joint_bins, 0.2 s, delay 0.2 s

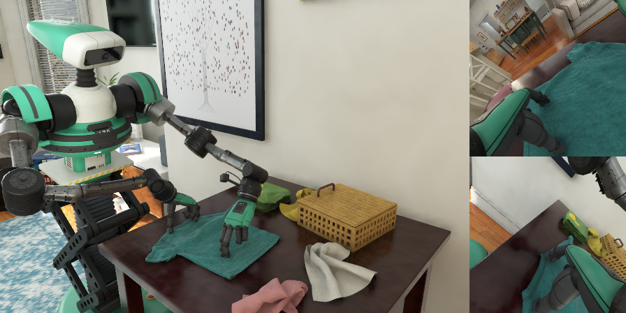R joints 68 26 -85 99 73 -49 -22, 399 90 755, 2 2 -100, -1 100 2, 85, tips 14 -4 124, 24 96 125, 6 97 125, -10 40 66, -21 39 60. L joints 63 17 -42 49 76 -73 -68, 622 100 756, 1 -1 -100, -17 99 -1, 84, tips 16 3 126, 23 -96 126, 6 -96 125, -10 -40 65, -21 -39 58. Torso joints 209. Camera 1264 -603 1352, -63 71 -32, 75 66 -3

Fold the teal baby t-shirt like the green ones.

128 128 128 128 128 128 128 224 129 128 129 128 128 128 128 128 128 128 128 128 128 128 128 128 128 128 128 128 128 128 180 128 132 127 128 127 127 128 128 128 128 128 127 128 128 127 128
